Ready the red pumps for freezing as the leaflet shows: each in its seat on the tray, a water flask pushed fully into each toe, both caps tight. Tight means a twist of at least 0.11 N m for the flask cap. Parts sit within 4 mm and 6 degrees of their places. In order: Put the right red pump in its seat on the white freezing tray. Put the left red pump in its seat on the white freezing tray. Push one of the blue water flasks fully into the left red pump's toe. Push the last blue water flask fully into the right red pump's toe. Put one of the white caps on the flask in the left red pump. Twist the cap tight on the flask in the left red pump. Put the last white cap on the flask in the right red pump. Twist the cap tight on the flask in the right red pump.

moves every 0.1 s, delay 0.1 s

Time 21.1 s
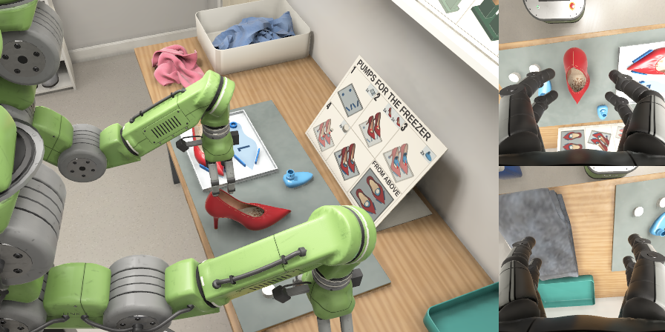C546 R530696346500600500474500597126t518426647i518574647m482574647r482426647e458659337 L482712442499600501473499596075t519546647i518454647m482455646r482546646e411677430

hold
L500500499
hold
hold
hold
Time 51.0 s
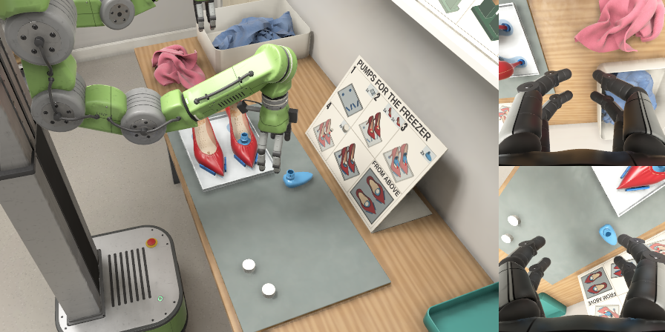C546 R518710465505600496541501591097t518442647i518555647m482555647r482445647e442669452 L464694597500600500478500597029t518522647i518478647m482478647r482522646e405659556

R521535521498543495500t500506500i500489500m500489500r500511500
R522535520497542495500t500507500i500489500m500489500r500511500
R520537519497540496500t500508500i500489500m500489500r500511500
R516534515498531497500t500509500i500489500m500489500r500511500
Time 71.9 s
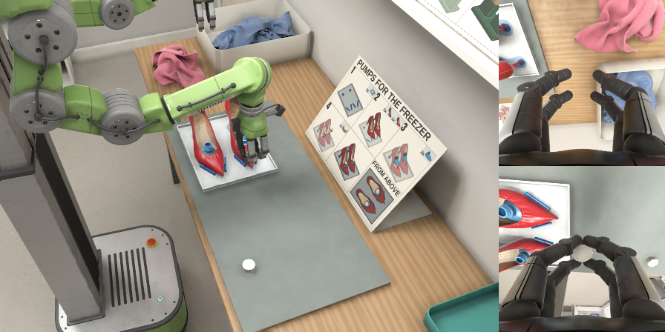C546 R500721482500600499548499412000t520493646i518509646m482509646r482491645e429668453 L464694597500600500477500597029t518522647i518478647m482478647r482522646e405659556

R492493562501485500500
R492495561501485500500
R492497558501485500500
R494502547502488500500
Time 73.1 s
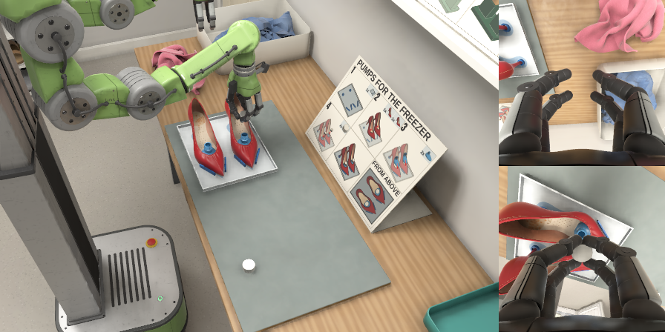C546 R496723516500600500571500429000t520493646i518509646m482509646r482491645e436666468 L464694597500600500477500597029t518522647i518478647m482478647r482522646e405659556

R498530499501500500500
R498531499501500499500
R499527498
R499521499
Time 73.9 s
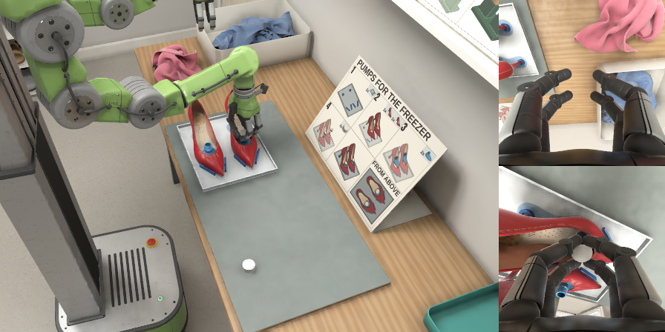C546 R496739516500600500571500429000t520493645i518509646m482508645r482491645e435672467 L464694597500600500477500597029t518522647i518478647m482478647r482522646e405659556

hold
hold
R499501499500519500500
R499502499500539501500
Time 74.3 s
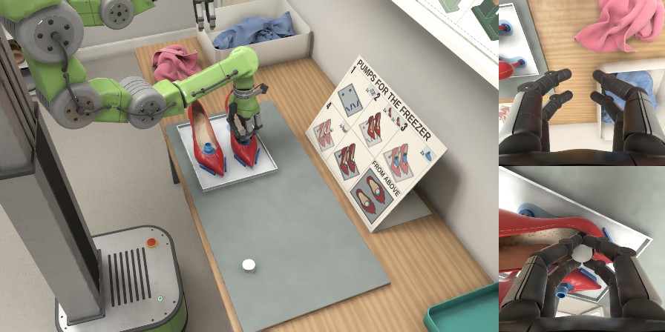C546 R495739516500600501565500424000t520493645i518509646m482508645r482491645e435672467 L464694597500600500477500597029t518522647i518478647m482478647r482522646e405659556

R499502499500552501500
R499501499500555500500
R499501498500556500500
R499502498500557500500
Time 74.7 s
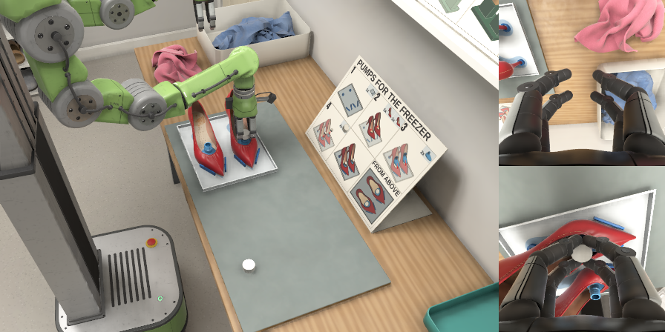C546 R496739516500600501496501400000t520493645i518509646m482508645r482491645e435674467 L464694597500600500477500597029t518522647i518478647m482478647r482522646e405659556

R499502499500557501500
R499501499500556501500
R499501498500556501500
R499502498500557500500
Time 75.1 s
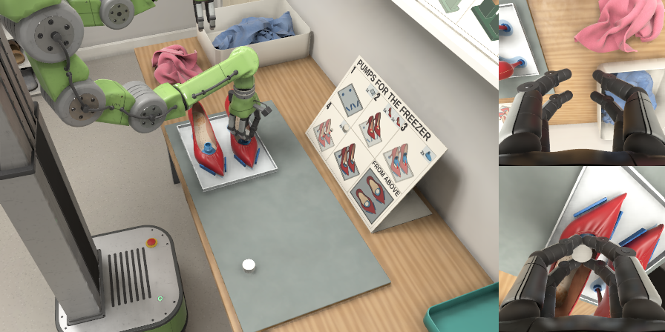C546 R496740516500600501426500433000t520493645i518509646m482508645r482491645e435675467 L464694597500600500477500597029t518522647i518478647m482478647r482522646e405659556

R499502498500557500500
R499501498500556501500
R499501498501556501500
R499502499500557501500
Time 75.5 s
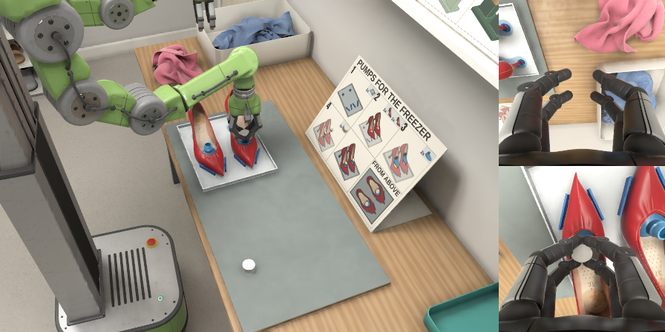C546 R496740516500600501401500515000t520494645i518509646m482509645r482491645e435677467 L464694597500600500477500597029t518522647i518478647m482478647r482522646e405659556

R499502499500557501500
R499501498500556501500
R499501498500556500500
R499502498500556500500
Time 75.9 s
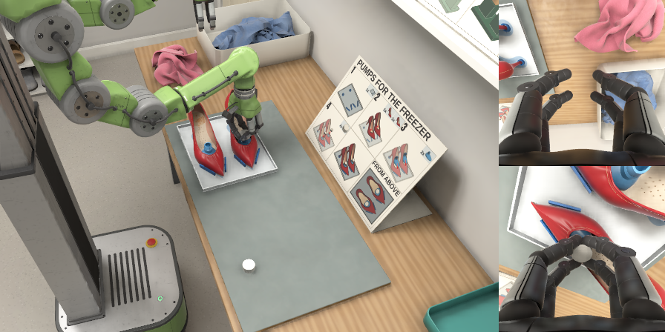C546 R496740516500600501433500574000t520494645i518509646m482509645r482492645e435678467 L464694597500600500477500597029t518522647i518478647m482478647r482522646e405659556

R498502498500556501500
R498501498501556501500
R499502498500555501500
R499501498500547501500
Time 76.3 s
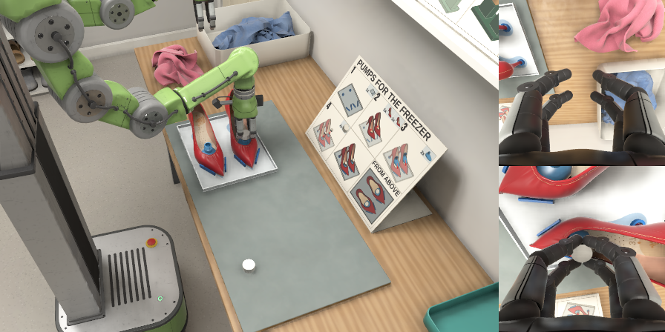C546 R496740516500600501504499600000t520494645i518509646m482509645r482492645e435680467 L464694597500600500477500597029t518522647i518478647m482478647r482522646e405659556

R498500498500522500500
R498500498500496500500r500508497
R499499499500489500500t499501499i500496498m500496498r500504498
R499499499500494500500t499494500i500503499m500503500r500496500
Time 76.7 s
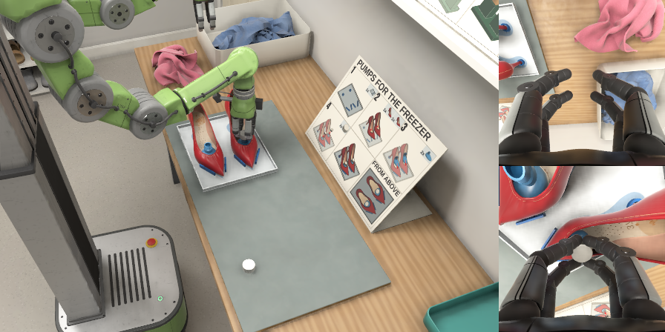C546 R496740516500600501516499599001t520493646i518509646m482509645r482491645e435680467 L464694597500600500477500597029t518522647i518478647m482478647r482522646e405659556

Rt499489501i500508501m500509501r500491501
Rt499489501i500509501m500510501r500491501
Rt499491501i500509501m500510501r500491501
Rt499497501i500506501m500507502r500496501
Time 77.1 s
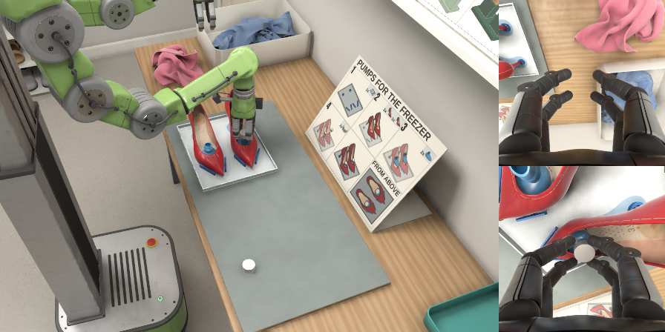C546 R496740516500600501515499599020t519482646i518517647m482517646r482483646e435680467 L464694597500600500477500597029t518522647i518478647m482478647r482522646e405659556

Ri500504500m500505501r500499500
Rt500501500i500501500m500500501
Ri500498500m500498500r500501500
Rm500497499
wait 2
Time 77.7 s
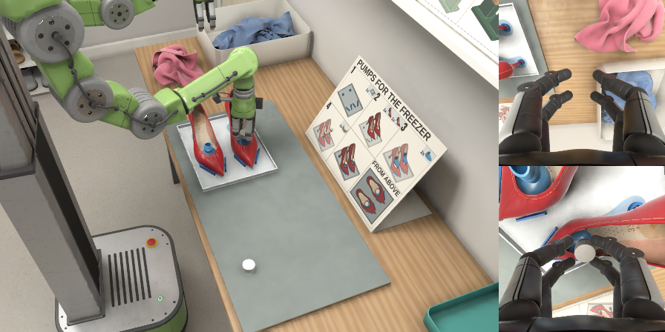C546 R496740516500600501515499599021t518482647i518518647m482518646r482482647e435680467 L464694597500600500477500597029t518522647i518478647m482478647r482522646e405659556

hold
hold
R499499498
hold
R499499498
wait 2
R499497499500487500500
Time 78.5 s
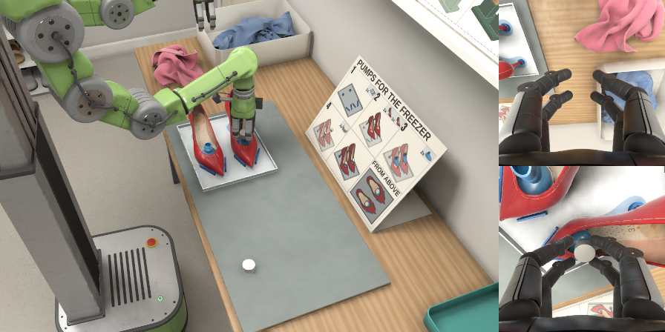C546 R495740516500600501515499599021t518482647i518518647m482518646r482482647e435680467 L464694597500600500477500597029t518522647i518478647m482478647r482522646e405659556

R499494499500473500500
R500493499500459500500
R500495499500450500500
R499497499500446500500
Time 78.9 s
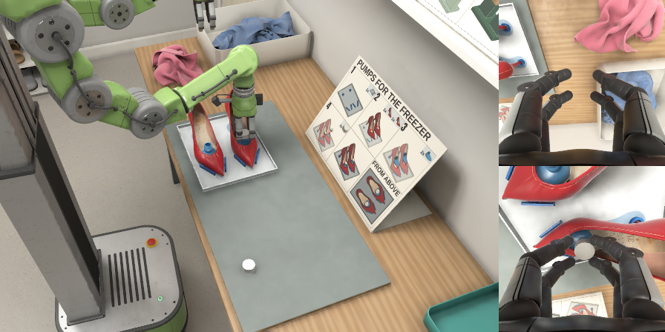C546 R496738516500600501464499593021t518482647i518518647m482518646r482482647e435679467 L464694597500600500477500597029t518522647i518478647m482478647r482522646e405659556

R499498499500445500500
R499499500500445500500
R499499499500445500500
R499499499500445500500
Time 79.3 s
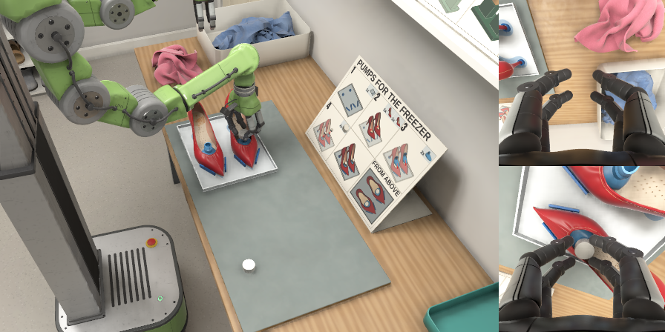C546 R495737516499600500413499550021t518482647i518518647m482518646r482482647e435677467 L464694597500600500477500597029t518522647i518478647m482478647r482522646e405659556

R500499499500445500500
R500499500501445499500
R500499500501444499500
R499499499500444500500
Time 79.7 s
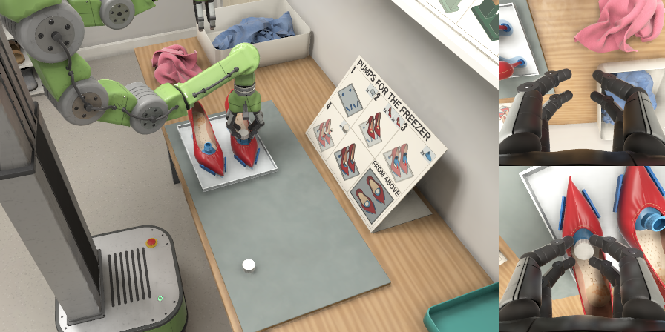C546 R496737516499600500407500464021t518482647i518518647m482518646r482482647e435676467 L464694597500600500477500597029t518522647i518478647m482478647r482522646e405659556

R499498499500445500500
R499499499500445500500
R499499500501445499500
R499499500501445499500
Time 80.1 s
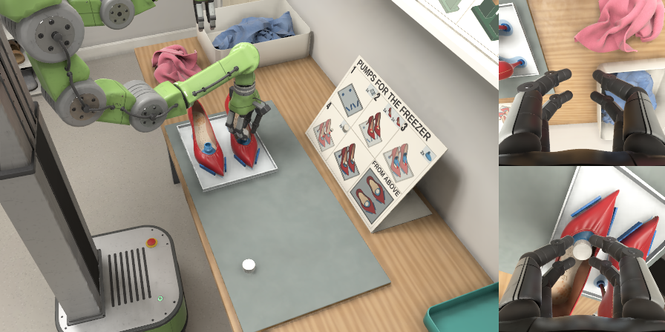C546 R496737516499600500450499413021t518482647i518518647m482518646r482482647e436674468 L464694597500600500477500597029t518522647i518478647m482478647r482522646e405659556

R499499499500445500500
R500499499500445500500
R500499499501445500500
R499501499501445500500
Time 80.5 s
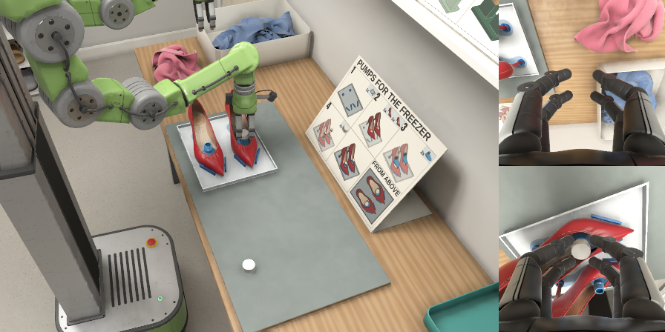C546 R496737516500600500526500403021t518482647i518518647m482518646r482482647e436672468 L464694597500600500477500597029t518522647i518478647m482478647r482522646e405659556

R499501499500446500500
R499503499500453499500
R499503499500464500500t500503500i500497500m500498500r500503500
R499503499500479500500t500505500i500494500m500496500r500505500
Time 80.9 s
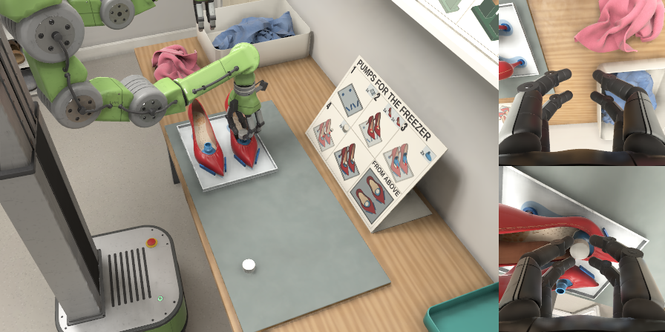C546 R496738516500600500582500443021t518482647i518518647m482518646r482482647e436671468 L464694597500600500477500597029t518522647i518478647m482478647r482522646e405659556

R500501500t500505500
Rt500505500i500494500m500496500r500505500
Rt501500500i500494500m500496500r500505500
Rt500499500i500494500m500496500r500501500e500494499
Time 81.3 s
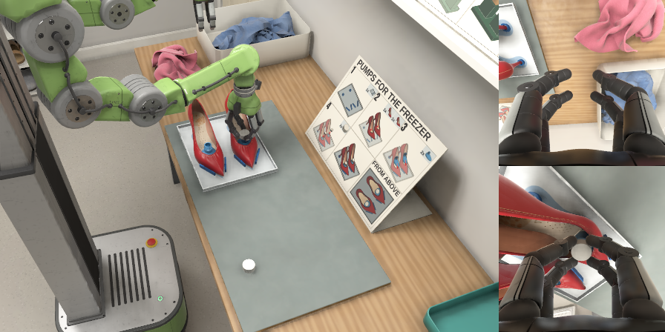C546 R496739516500600500588500453009t518487647i518512647m482514646r482486647e436671468 L464694597500600500477500597029t518522647i518478647m482478647r482522646e405659556

Ri500499499m500495500
Rt500504498i500494497m500496498r500506497
Rt500508497i500490495m500492496r500512495
Rt500509497i500488495m500491495r500513495
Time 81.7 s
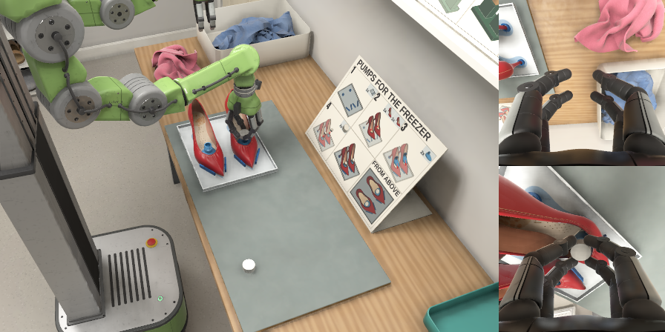C546 R496739516500600500588500453007t519487646i518510647m482511646r482487647e436670468 L464694597500600500477500597029t518522647i518478647m482478647r482522646e405659556

hold
Ri500490496m500492497
hold
R499499499500503500500
R499500498500520500500
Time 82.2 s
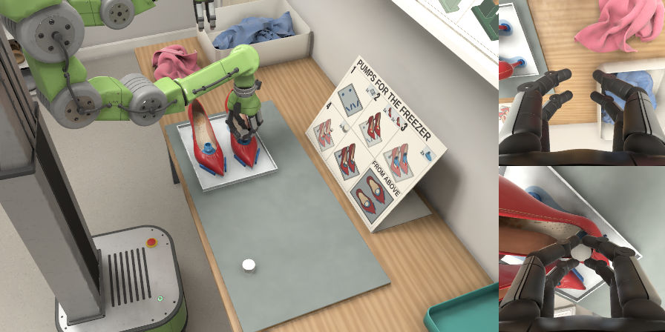C546 R496739516500600500588500452002t519490645i518508646m482510646r482488646e436670468 L464694597500600500477500597029t518522647i518478647m482478647r482522646e405659556

R499500498500539500500
R499501497500551500500
R499501497500555500500
R499501497500556500500
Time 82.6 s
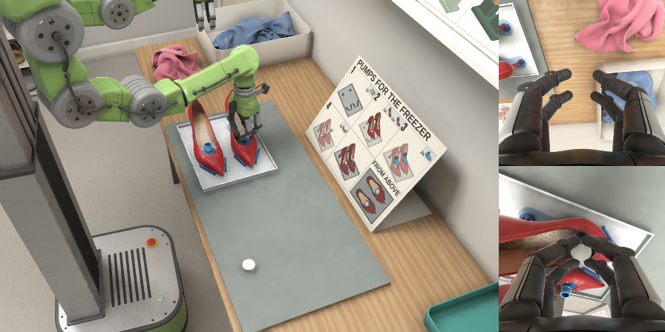C546 R496739516500600500550500414002t519490645i518508646m482510646r482489646e435672467 L464694597500600500477500597029t518522647i518478647m482478647r482522646e405659556

R499501497500556500500
R499501498500556500500
R498501498500556500500
R498501498499557500500
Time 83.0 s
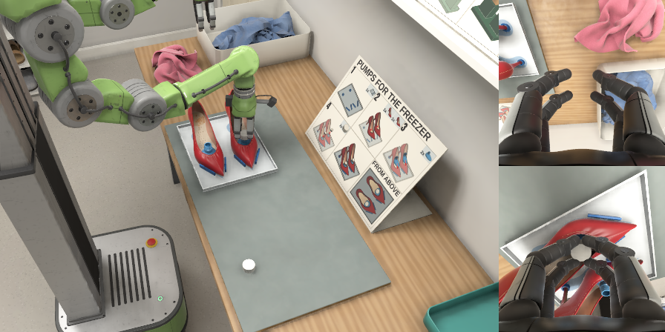C546 R496739516500600501474501404002t519490645i518508646m482510646r482489646e435674467 L464694598500600500477500597029t518522647i518478647m482478647r482522646e405659556

R498501499499557500500
R499501499500556500500
R499501499500556500500
R499500499500556501500
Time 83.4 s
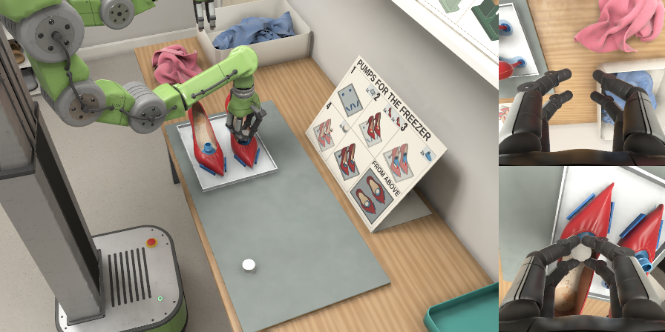C546 R495739516500600500413500451001t519491645i518508646m482510646r482489646e435676467 L464694598500600500477500597029t518522647i518478647m482478647r482522646e405659556

R499501499500556501500
R499501499500557500500
R499500499500557500500
R499500499500556500500
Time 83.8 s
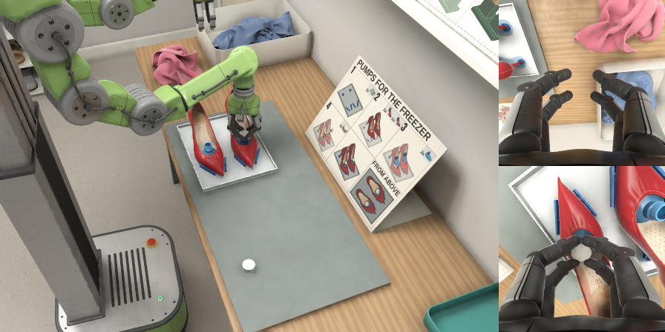C546 R495739516500600500408500538001t519491645i518508646m482510645r482489646e435678467 L464694597500600500477500597029t518522647i518478647m482478647r482522646e405659556

R500501499500556501500
R500501499500556501500
R500500499500557500500
R500500499500557500500
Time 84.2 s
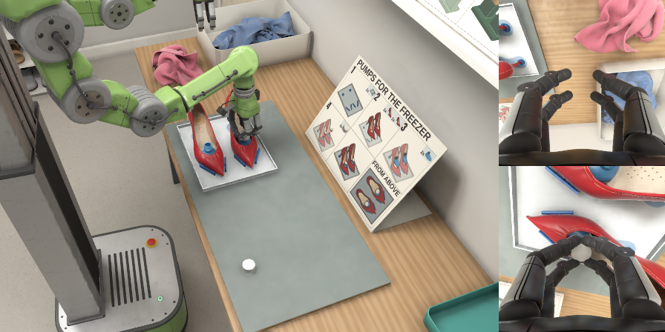C546 R495739516500600500453500588000t519491645i518508646m482510645r482489646e435679467 L464694597500600500477500597029t518522647i518478647m482478647r482522646e405659556

R500500498500556500500
R500500498500554500500
R500500498500548500500
R499500499500522500500
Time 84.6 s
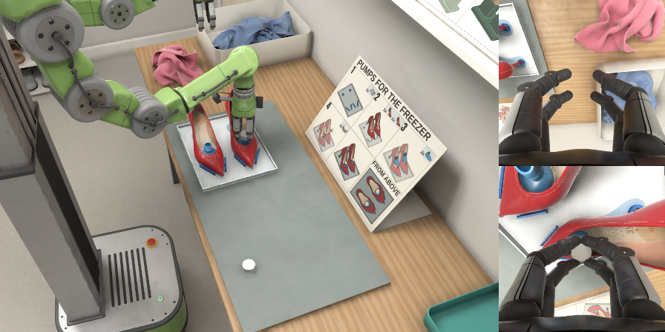C546 R496739516500600500536500593001t519491645i518508646m482510645r482489646e435680467 L464694598500600500477500597029t518522647i518478647m482478647r482522646e405659556

R499499499500496500500
R499498499500488500500t499501499i500496497m500496498r500506497
Rt499495501i500504500m500503500r500499500
Rt499491501i500509500m500508501r500494500
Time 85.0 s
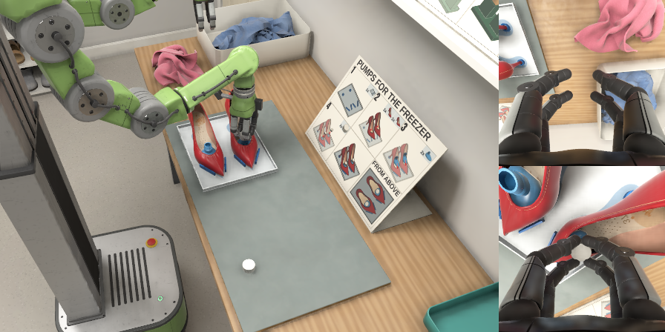C546 R496739516500600500531500595002t519491645i518508646m482510645r482488646e435680467 L464694597500600500477500597029t518522647i518478647m482478647r482522646e405659556

Rt499491501i500510501m500508501r500493500
Rt499493501i500509501m500508501
Rt500498501i500505501m500504501r500497501
R499499499i500501500m500501500
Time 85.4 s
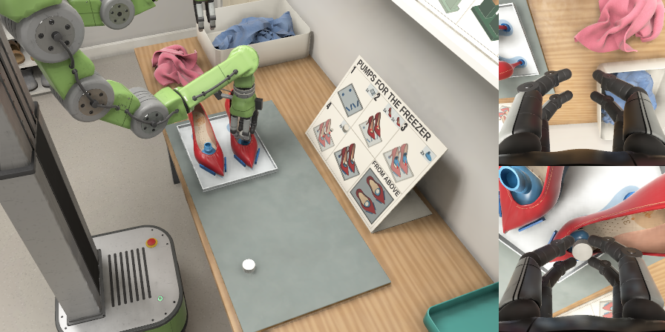C546 R496739516500600500531500595022t518481647i518519647m482519647r482481647e435680468 L464694597500600500477500597029t518522647i518478647m482478647r482522646e405659556

Rt500501500m500499500
Ri500499500
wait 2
R499496499500486500500
R499494499501471500500
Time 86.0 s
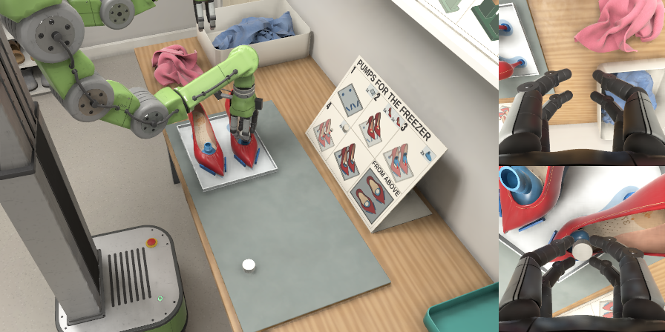C546 R495739516500600500525500597021t518482647i518518647m482518647r482481647e435680467 L464694597500600500477500597029t518522647i518478647m482478647r482522646e405659556

R499494499501457500500
R500495499500449500500
R500497499500444499500
R499499499500443499500
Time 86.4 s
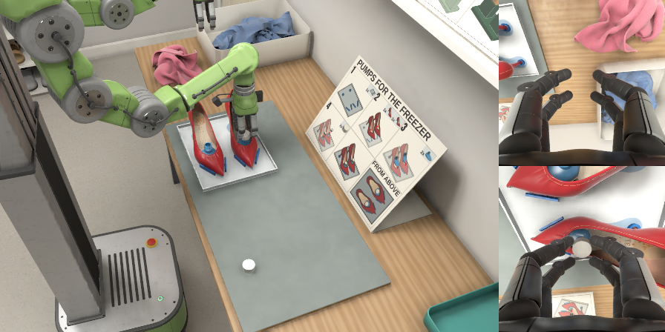C546 R496737516500600500449500586021t518482647i518518647m482518647r482482647e435678467 L464694597500600500477500597029t518522647i518478647m482478647r482522646e405659556

R499500499500442500500
R499499499500443500500
R499500498500443500500
R499500498500443499500
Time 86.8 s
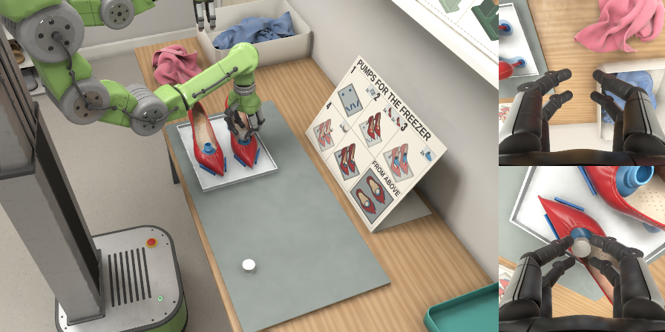C546 R495737516500600500403500522021t518482647i518518647m482518647r482482647e435677467 L464694597500600500477500597029t518522647i518478647m482478647r482522646e405659556

R500499499500443499500
R499499499500443500500
R499499499500443500500
R500500499501443500500
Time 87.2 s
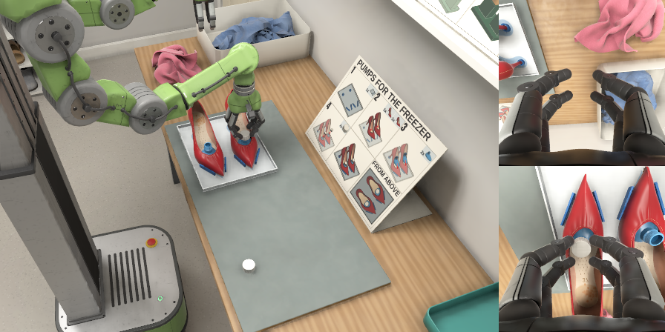C546 R495737516500600500411500454021t518482647i518518647m482518647r482482647e435676467 L464694597500600500477500597029t518522647i518478647m482478647r482522646e405659556

R500500499501443499500
R499499499500442499500
R498500499500442499500
R499500499500443500500
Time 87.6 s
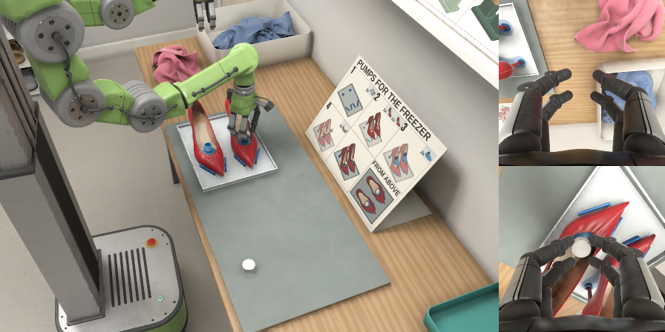C546 R495737516500600500483500402021t518482647i518518647m482518647r482482647e435674467 L464694597500600500477500597029t518522647i518478647m482478647r482522646e405659556

R500499499500443500500
R500499499500443500500
R499501499501443500500
R499502499501445500500
